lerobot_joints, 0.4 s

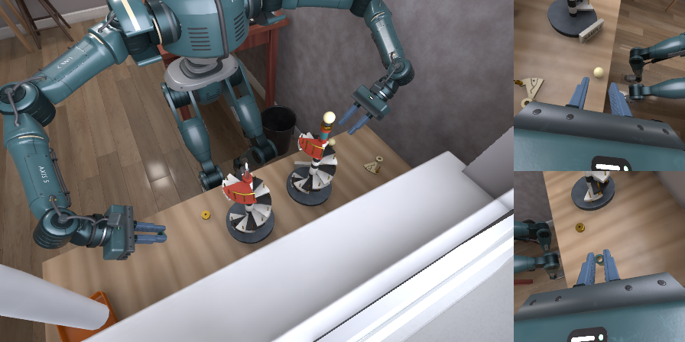R joints 76 69 -91 68 -42 70 -91, 505 -390 64, 18 69 -70, 97 -25 0, 16. L joints 83 61 -98 84 -45 65 -87, 480 248 67, -4 -71 -71, -100 6 0, 37. Torso joints 302. Base. Camera 833 -307 677, -49 29 -82, 53 85 -1
{"right_j1.pos": 76.5, "right_j2.pos": 68.6, "right_j3.pos": -91.1, "right_j4.pos": 68.1, "right_j5.pos": -42.3, "right_j6.pos": 70.1, "right_j7.pos": -91.0, "right_grip.pos": 14, "left_j1.pos": 82.7, "left_j2.pos": 61.2, "left_j3.pos": -98.3, "left_j4.pos": 84.0, "left_j5.pos": -45.2, "left_j6.pos": 65.4, "left_j7.pos": -87.0, "left_grip.pos": 34, "t1.pos": 301.8, "forward.pos": 0.0, "left.pos": 0.0, "turn_left.pos": 0.0}

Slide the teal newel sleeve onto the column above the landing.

{"right_j1.pos": 88.2, "right_j2.pos": 69.1, "right_j3.pos": -91.8, "right_j4.pos": 79.5, "right_j5.pos": -46.6, "right_j6.pos": 70.2, "right_j7.pos": -74.7, "right_grip.pos": 0, "left_j1.pos": 82.6, "left_j2.pos": 61.2, "left_j3.pos": -98.3, "left_j4.pos": 84.0, "left_j5.pos": -45.2, "left_j6.pos": 65.4, "left_j7.pos": -87.0, "left_grip.pos": 34, "t1.pos": 302.2, "forward.pos": -0.2, "left.pos": -0.2, "turn_left.pos": 0.0}
